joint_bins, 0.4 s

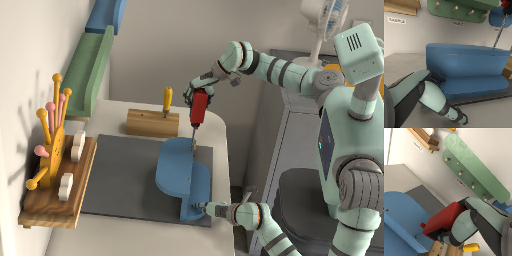R joints 74 51 -35 120 111 -134 118, 462 -131 296, 0 6 -100, 100 1 0, 35, tips 6 15 104, 18 61 105, 4 64 105. L joints 5 23 -34 126 25 -60 90, 383 27 32, 14 -76 -64, -99 -16 -3, 57, tips 13 5 105, 12 -92 102, 5 -37 63. Torso joints 283. Base. Camera 479 1256 1174, 0 -82 -57, -99 -7 11

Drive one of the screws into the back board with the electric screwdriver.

128 127 128 128 127 128 128 64 128 128 128 128 128 128 128 128 128 128 128 128 128 128 128 128 176 128 128 128 129 129 128 128 128 128 128 128 128 128
